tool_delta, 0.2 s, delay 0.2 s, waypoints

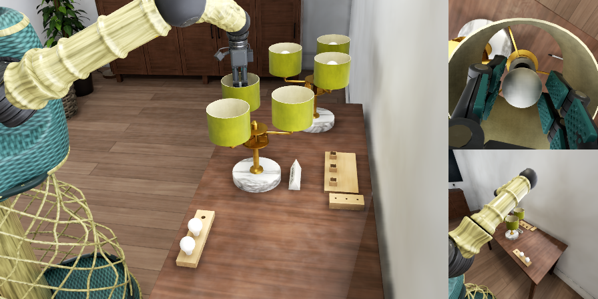R 13 617 1392, 0 100 0, 1 0 100, 51. Base. Camera 937, -4 53 84, 100 7 0

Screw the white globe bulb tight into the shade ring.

R499500502500500411500 B500500500
